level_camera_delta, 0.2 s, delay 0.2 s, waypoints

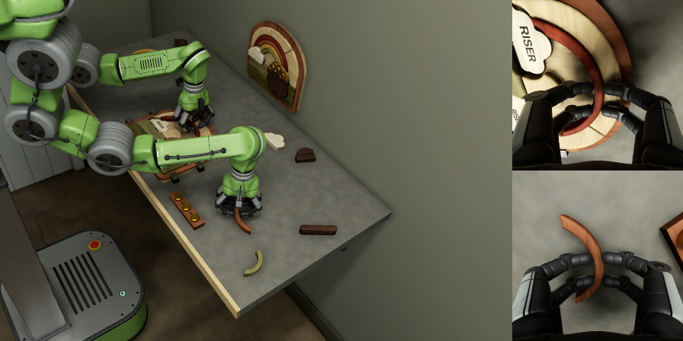R 50 971 776, -1 100 0, -100 -1 3, 11, tips 18 -14 130, 18 13 131, -18 14 130, -18 -13 131. L -99 964 1099, 0 100 -1, 80 0 60, 10, tips 18 13 130, 18 -13 131, -18 -13 131, -18 13 131. Base. Camera 984, 8 72 69, 99 -10 0

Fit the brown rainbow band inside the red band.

R500480505500500500489t500506496i500490494m500490495r500509495 L500500500500500501506t500503500i500496500m500498500r500503500 B500500500
